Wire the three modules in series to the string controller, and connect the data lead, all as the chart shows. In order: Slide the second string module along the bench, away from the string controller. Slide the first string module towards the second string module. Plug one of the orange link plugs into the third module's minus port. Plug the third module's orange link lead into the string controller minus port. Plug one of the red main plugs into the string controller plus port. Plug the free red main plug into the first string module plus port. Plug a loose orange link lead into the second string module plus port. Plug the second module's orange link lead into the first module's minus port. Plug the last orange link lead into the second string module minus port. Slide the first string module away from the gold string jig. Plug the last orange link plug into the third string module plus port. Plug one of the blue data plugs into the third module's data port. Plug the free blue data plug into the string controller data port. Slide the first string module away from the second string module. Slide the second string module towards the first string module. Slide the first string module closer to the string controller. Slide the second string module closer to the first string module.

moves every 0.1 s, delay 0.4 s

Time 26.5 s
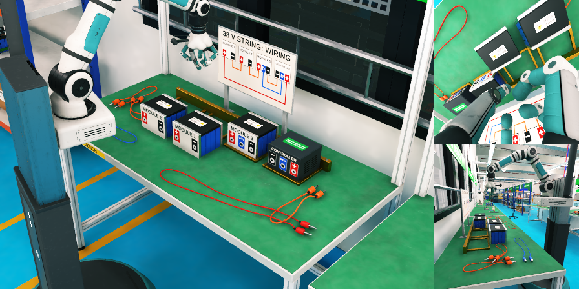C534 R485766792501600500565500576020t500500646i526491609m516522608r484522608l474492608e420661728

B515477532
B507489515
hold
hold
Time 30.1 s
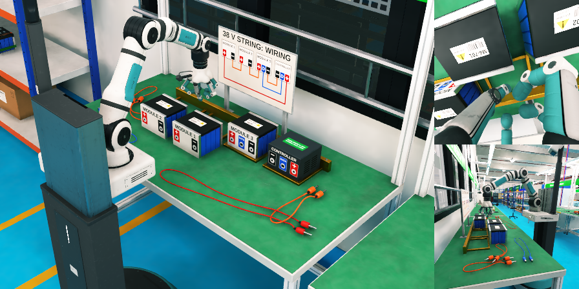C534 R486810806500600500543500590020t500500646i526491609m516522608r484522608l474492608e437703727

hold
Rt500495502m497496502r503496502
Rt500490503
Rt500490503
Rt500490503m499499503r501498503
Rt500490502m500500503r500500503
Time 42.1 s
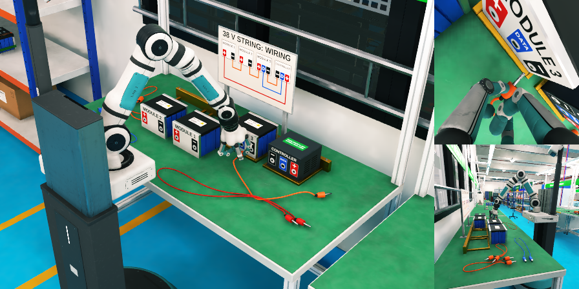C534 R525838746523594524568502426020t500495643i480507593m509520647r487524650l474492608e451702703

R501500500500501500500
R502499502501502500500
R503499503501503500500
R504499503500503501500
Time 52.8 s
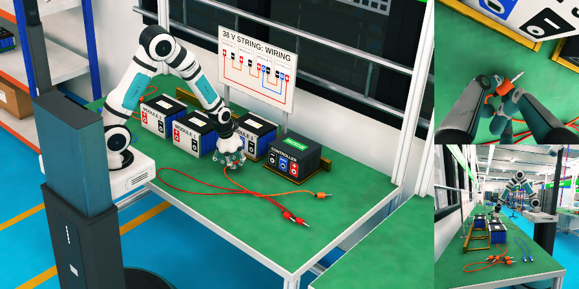C534 R522847739527596507526500404016t500478651i480507593m506509642r491512647l474492608e453704707

Rt500489499m505506500r495506500
Rt500490498r495506500
Rt500489498m505506500
Rt500489497m504506499r496507500
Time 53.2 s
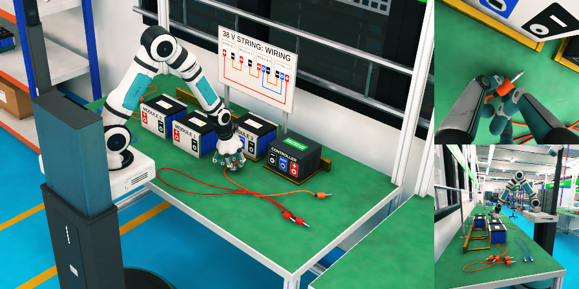C534 R522849739528596508526500404016t500479651i480507593m506510642r491511648l474492608e454704707

Rt500493499m504506499r496507500
Rt500499501m504506499r496507499
Rt500503502m505507500r494508501
Rt500504502r492509503
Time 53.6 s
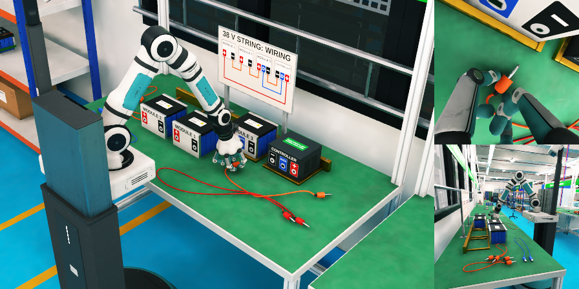C534 R522849739527596508526500404029t500469649i480507593m511515642r489514646l474492608e454705707

Rr492508504
Rr495502503
Rr498497502
Rt500501499r501493501
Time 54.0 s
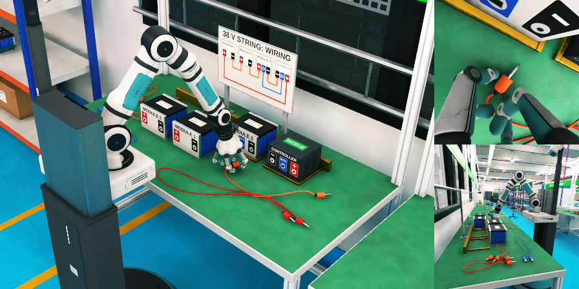C534 R522849739527596508526500404042t500466649i480507593m515522640r485521645l474492608e454704707

Rt500502499r501491500
R499498500500500500500t500502499r502491500
R495489502498500500500t500502499r500496501
R492480502496500499500t500502499m499499502r499503501
R491479502496499499500t500504498m498497502r499507500
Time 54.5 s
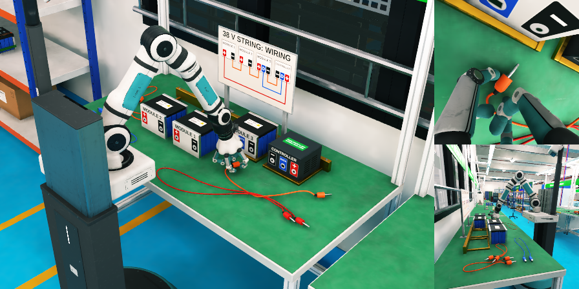C534 R522848739527596507526500404042t500468650i480507593m517524641r485520647l474492608e454704707

R493483501497500499500t500504498m497496502r499507499
R496491500498500500500t500504498m498496502r499505499
R499497500t500503498m499498502
Rm500500503r499502500
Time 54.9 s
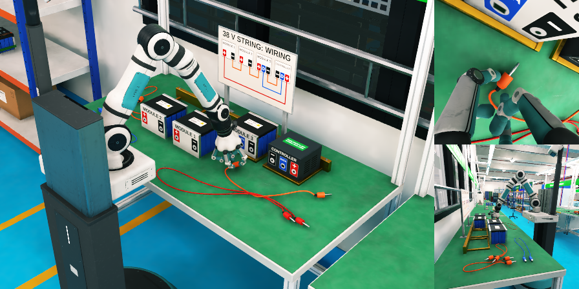C534 R520844739528596504527497404037t500470648i480507593m517524641r486514648l474492608e450702707

R500499499m501501503
R500499499500499500500m501501502
R500500500500494500500
R501502501500489500500
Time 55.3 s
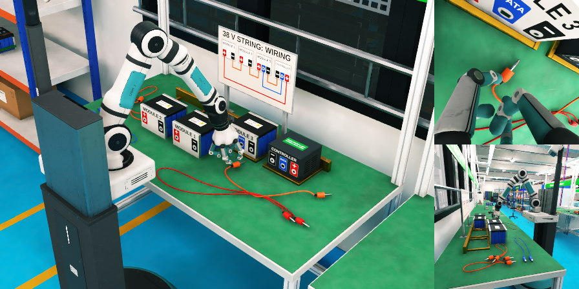C534 R518840740528596501527493404035t500474646i480507593m515520644r485520647l474492608e447700706

R502505502500487499500
R503508502500488499500t500499501
R503513501500493500500t500498501
R504515501t500498501
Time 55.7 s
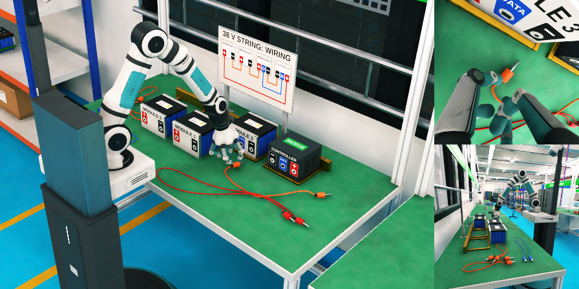C534 R519840740528596502531493405036t500476645i480507593m516522647r484521647l474492608e447700706

R504516500
R504513500
hold
R500501499
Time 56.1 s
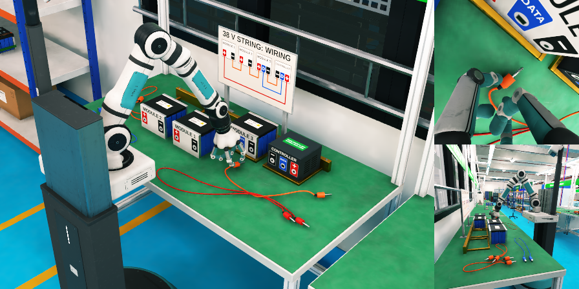C534 R520844741528596506545493411036t500475646i480507593m516521647r484521647l474492608e450702707

Rt500501500r498502502
Rt500503499r498503502
Rt500510502m495494500r504494500
Rm492490496r501498501
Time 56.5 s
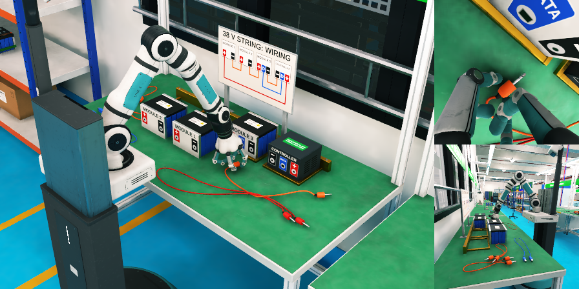C534 R521849742528596506546493411036t500474646i480507593m516521647r485520646l474492608e454705709

Rm492489495r504493500
Rm492488494r508488494
Rm492487492r509488493
Rm492487491r510487491
Rm492487490r510487491
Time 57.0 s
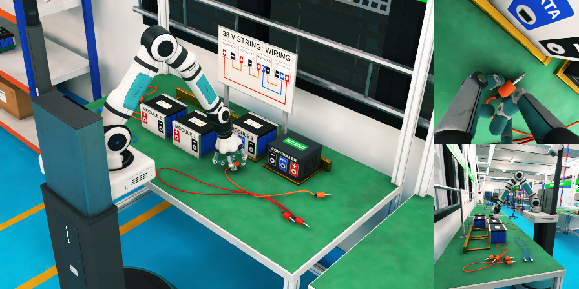C534 R521849742528596507546493411025t500482647i480507593m512518646r487518646l474492608e454705709

Rm492487490r509487491
Rm493487490
Rt500504499r506489492
Rt500505498m494488492r505490493
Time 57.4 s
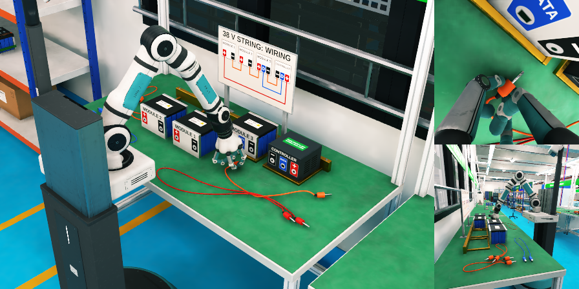C534 R522849742528596507545493411017t500482649i480507593m509512644r491513645l474492608e454705709

hold
hold
hold
R499492500
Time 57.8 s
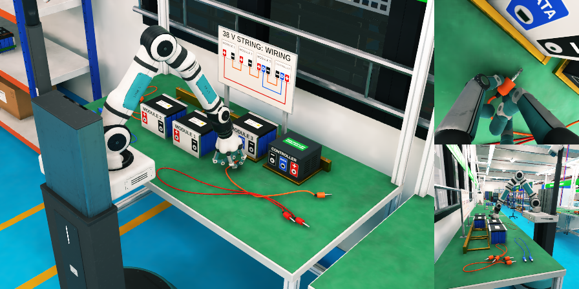C534 R522848741528596507545493411014t500480650i480507593m507510641r494511643l474492608e454705708

R499481500500499500500
R500477498503495499500t500509496m494492494
R500480496505492498500t500511496m495493495r505494495
R501482495506491497500m495494495r506493494
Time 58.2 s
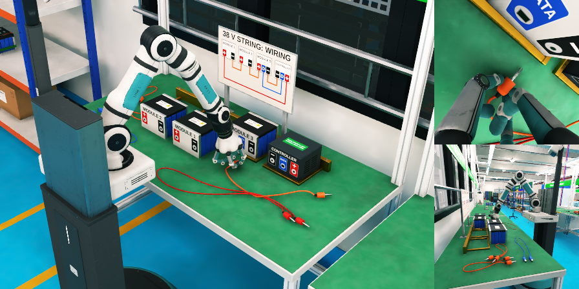C534 R522848741528596507545493411014t500479650i480507593m507509641r494510643l474492608e454705708

R503485497506491497500r506492493
R505492500506492498500
R507499502506492498500t500512495
R507501503506492498500
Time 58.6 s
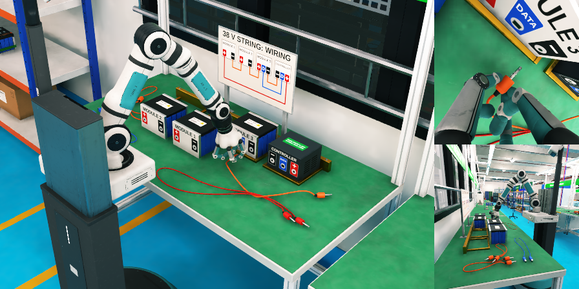C534 R521841741529595512551496414013t500475651i480507593m506506640r494507641l474492608e448701704

R508503504505493498500
R510507507
R509509508
R505505505
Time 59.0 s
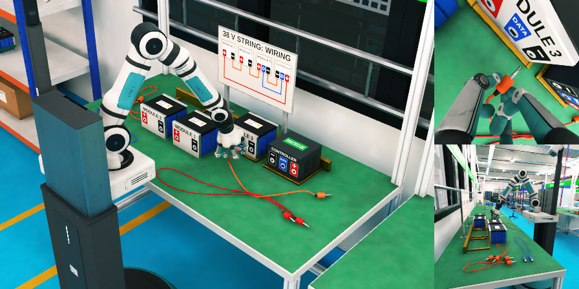C534 R524837742530592524561501421012t500475652i480507593m507505640r494506640l474492608e447699701

hold
hold
hold
R500500500500499499500
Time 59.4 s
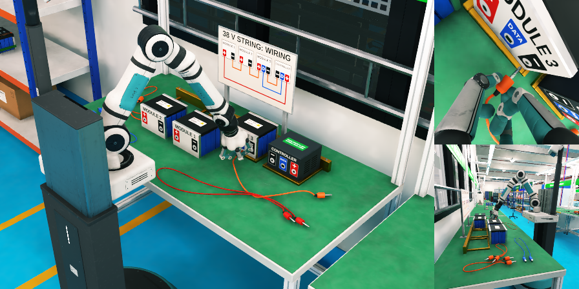C534 R528840745529591530566503425012t500475651i480507593m507505640r494506640l474492608e452702702

R501500502501499498500
R503499503502499497500
R504499502502499497500
R504500502502498497500
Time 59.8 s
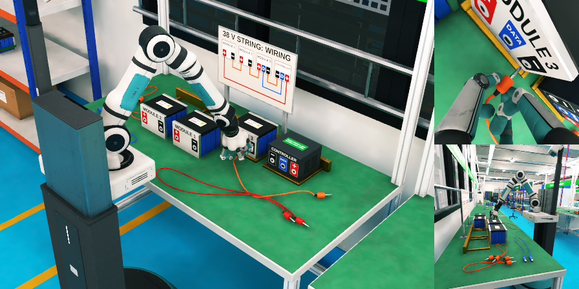C534 R528840745530591530566503425012t500475651i480507593m507505640r494506640l474492608e453702702

R504499502503498497500
R505499502502499497500
R505499502501499497500
R506498504501500498500
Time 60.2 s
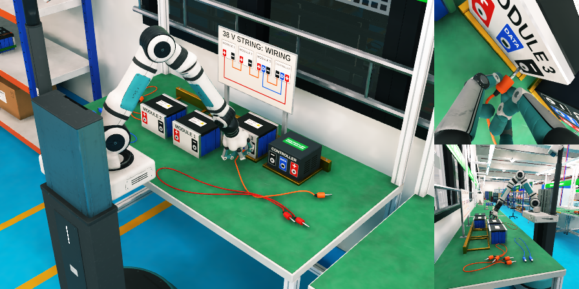C534 R529840746532589532567502426012t500475651i480507593m507505640r494506640l474492608e453703702

R506498505
R507498506
R506499505
R505499505
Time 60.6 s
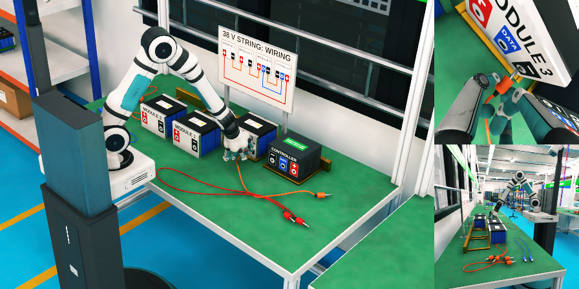C534 R531841747535587535569502428012t500475651i480507593m506505639r494506640l474492608e455703702

R504499505
R503498504
hold
R500499500
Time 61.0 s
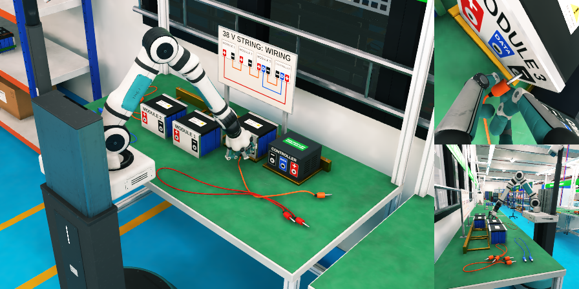C534 R533841749536586536569501428011t500476651i480507593m505504638r493505640l474492608e456704703

Rm496496497
hold
hold
R497499497
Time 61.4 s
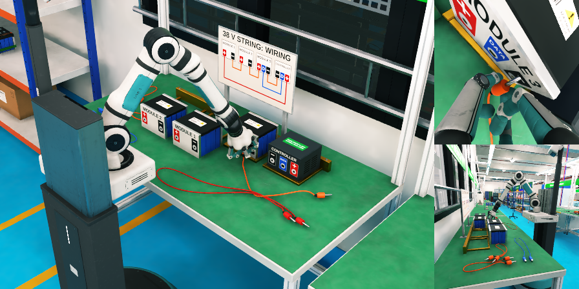C534 R535840751536586536569501428010t500476651i480507593m505504638r493505640l474492608e456705704

R494499495
R495499495
hold
hold
hold
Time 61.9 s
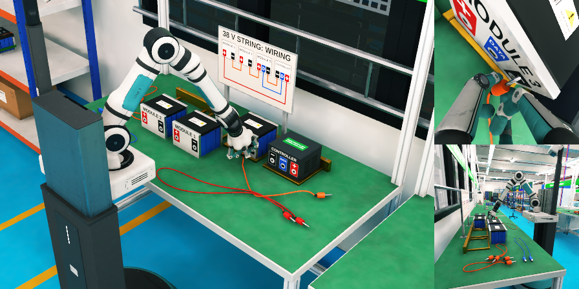C534 R535840751536586536569501428010t500476651i480507593m505504638r493505640l474492608e456705704

R492490492499498500500
R486482486499496500500
R486485486497491502500
R489494490494486503500
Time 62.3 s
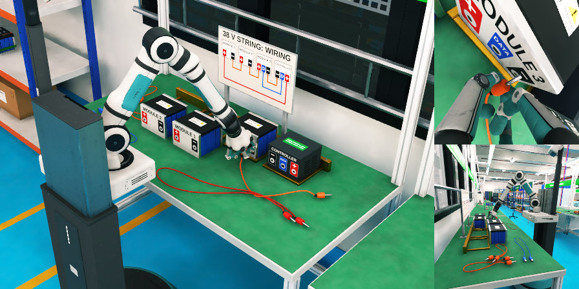C534 R533840749536586536569502427010t500476651i480507593m506504639r494505640l474492608e455704703

R492499492492482504500
R491499492491479505500
R489501490490478505500
R489505489490477505500
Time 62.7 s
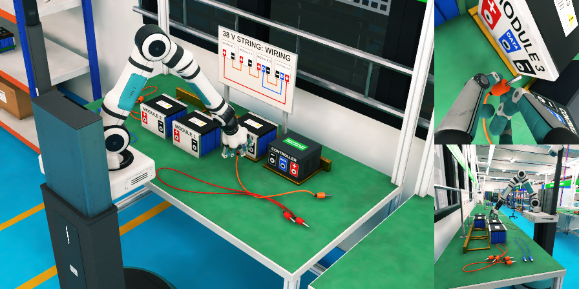C534 R528835745531588536576500435010t500476651i480507593m506504639r494505640l474492608e450700700

R491513491492481504500
R495525495496489502500
R498530499
R499524499
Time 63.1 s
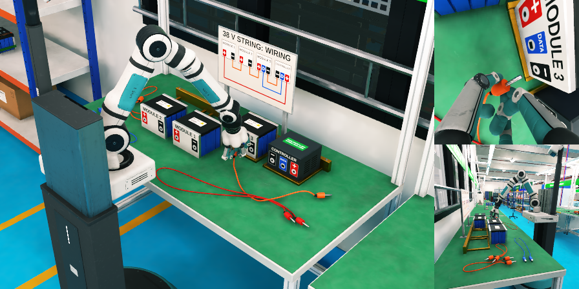C534 R524836741514594531592499462010t500476651i480507593m506504639r494505640l474492608e451701699

R499513499
R499505499499500500500
R499501499
R499501499500500500500
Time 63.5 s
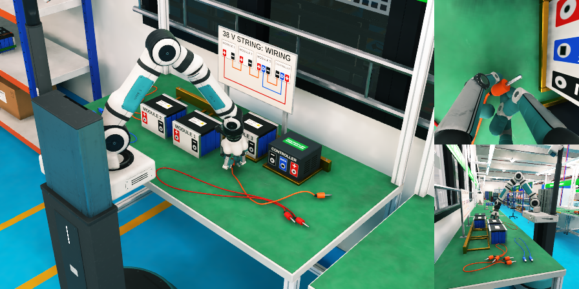C534 R522847740507596527597500475010t500476651i480507593m506504639r494505639l474492608e458705701

hold
hold
Rt500491498m505506500r495506500
Rt500488499m504507500r496506500
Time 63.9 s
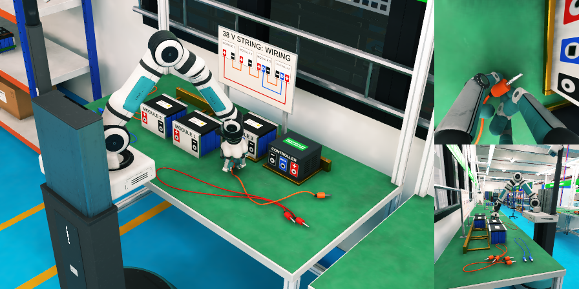C534 R522848739507596526597500475010t500476651i480507593m506504639r494505639l474492608e460707702

Rt500487499r496507500
Rt500486499m504507500r496507500
Rt500486498m506508501r495507500
Rt500486498m506508502r494507501
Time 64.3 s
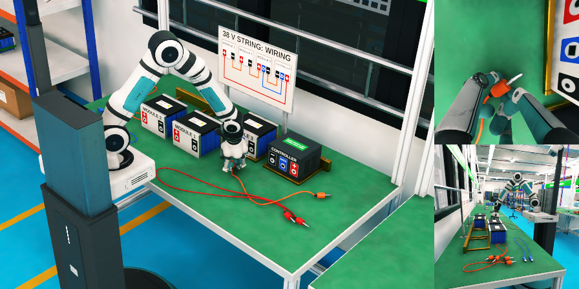C534 R522848739507596526597500475011t500475651i480507593m506505639r494505639l474492608e460707702

Rt500503498m506509505r494508505
Rt500514499m502505504r498505504
Rt500519499m499502503r501502503
Rt500514499m498500503r501501503
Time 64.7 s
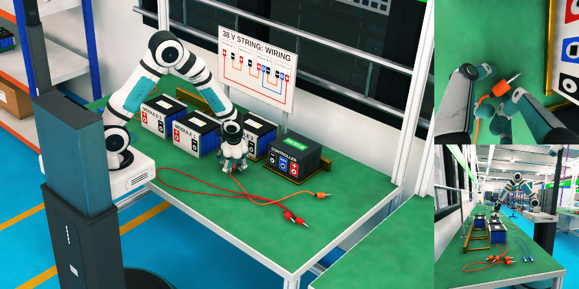C534 R522849739507596526597500475038t500457648i480507593m513514639r488514639l474492608e460707702

Rt500508499m499500503
Rm500501503r499501503
R499497499t500502500
R499489497498498499500
